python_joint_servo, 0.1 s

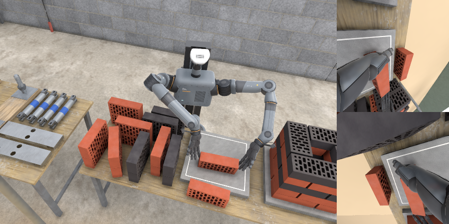R joints 123 44 -115 98 -87 37 58, 599 44 226, 88 39 -28, -25 -11 -96, 25, tips 58 103 74, 33 139 101, 6 150 106, -22 142 100. L joints 89 103 -117 102 -1 37 -115, 596 308 238, 49 -87 6, -22 -5 97, 27, tips 58 -103 74, 33 -140 100, 6 -152 102, -22 -149 91. Torso joints 431. Base. Camera 1428 -132 1455, -69 -2 -72, -8 100 5
right.servo_j([2.155, 0.765, -2.010, 1.713, -1.520, 0.649, 1.012])
right.gripper.move(0.025)
right.move_thumb(0.058, 0.103, 0.074)
right.move_index(0.033, 0.139, 0.101)
right.move_middle(0.006, 0.150, 0.106)
right.move_ring(-0.022, 0.142, 0.100)
left.servo_j([1.547, 1.792, -2.034, 1.774, -0.011, 0.641, -2.007])
left.gripper.move(0.027)
left.move_thumb(0.058, -0.103, 0.074)
left.move_index(0.033, -0.140, 0.100)
left.move_middle(0.006, -0.152, 0.102)
left.move_ring(-0.022, -0.149, 0.091)
torso.move(0.431)
base.move(0.000, 0.000, 0.000)

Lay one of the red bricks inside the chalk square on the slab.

right.servo_j([2.124, 0.745, -1.997, 1.645, -1.537, 0.587, 1.087])
right.gripper.move(0.026)
right.move_index(0.033, 0.143, 0.096)
right.move_middle(0.006, 0.153, 0.101)
right.move_ring(-0.020, 0.119, 0.117)
left.servo_j([1.508, 1.717, -1.996, 1.764, 0.160, 0.638, -2.064])
left.move_index(0.033, -0.143, 0.096)
left.move_ring(-0.019, -0.120, 0.116)
